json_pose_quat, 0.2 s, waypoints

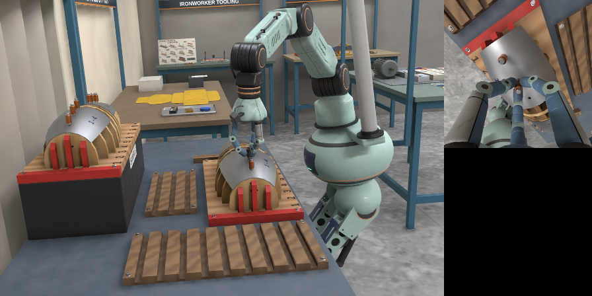R 353 509 157, 3 -3 -100, 49 -87 4, 7, tips 0 -11 145, 11 6 146, -10 6 145. Base. Camera 505 1695 517, -6 -96 -28, -100 8 -5
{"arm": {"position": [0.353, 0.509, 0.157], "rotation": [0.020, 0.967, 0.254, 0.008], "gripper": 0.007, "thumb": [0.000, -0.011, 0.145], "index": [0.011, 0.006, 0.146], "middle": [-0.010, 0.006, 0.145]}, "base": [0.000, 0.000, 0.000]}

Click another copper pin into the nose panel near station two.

{"arm": {"position": [0.353, 0.508, 0.144], "rotation": [0.022, 0.967, 0.254, 0.006], "gripper": 0.000, "thumb": [0.000, 0.000, 0.140], "index": [-0.005, -0.003, 0.136], "middle": [0.005, -0.002, 0.136]}}
